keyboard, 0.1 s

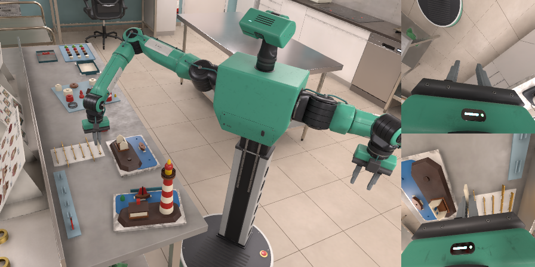R -388 945 1245, -1 100 0, -89 -1 -46, 5. L 582 674 783, -2 100 1, 88 2 -47, 40. Base. Camera 1085, 6 56 82, 100 -10 0

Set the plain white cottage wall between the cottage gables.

R> d12 w20 x5
